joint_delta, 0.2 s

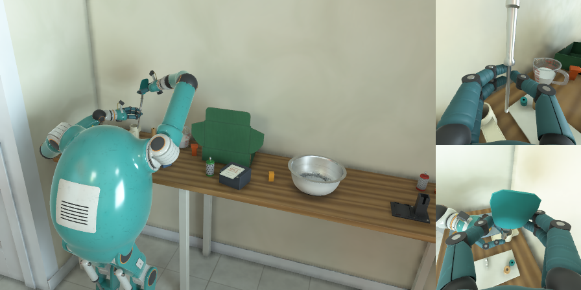R joints 149 35 -129 73 -137 -27 -5, 620 155 339, 30 86 -40, 95 -28 12, 47, tips 0 -32 145, 12 30 146, -12 33 146. L joints 41 53 -8 116 -129 36 -90, 619 191 197, 83 -54 -15, -56 -81 -17, 3, tips 0 11 145, 12 -9 146, -12 -9 146. Torso joints 433. Base. Camera -1167 -846 1027, 85 27 -45, 32 -95 3

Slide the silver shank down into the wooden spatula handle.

R497501503504501505495485t500503500i500500500m500495499 L500500500500500500500497t500489495i500510496m500508497 B500500500
